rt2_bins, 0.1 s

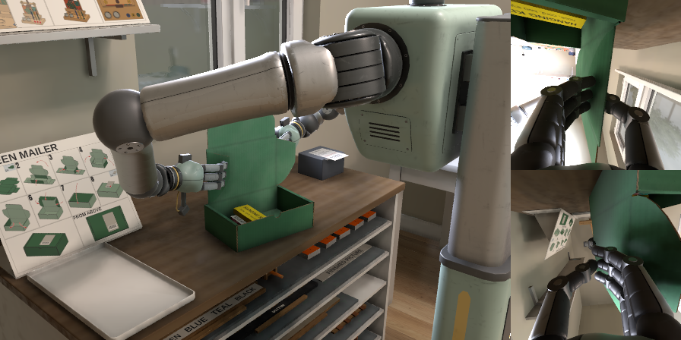R 553 -136 943, -3 98 -18, -100 -3 0, 0, tips 0 -6 144, 23 4 146, 0 9 147, -23 3 146. L 548 57 938, 3 -98 -18, 100 3 -1, 4, tips 0 10 143, 23 -9 144, 0 -12 146, -23 -14 145. Base. Camera -335 924 1382, 62 -71 -34, -76 -65 -1

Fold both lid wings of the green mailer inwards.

0 126 114 128 128 128 118 230 128 124 128 128 131 128 128 131 128 128 131 128 128 128 128 128 128 128 255 128 128 128 128 128 128 128 128 128 128 128 128 128 128 128
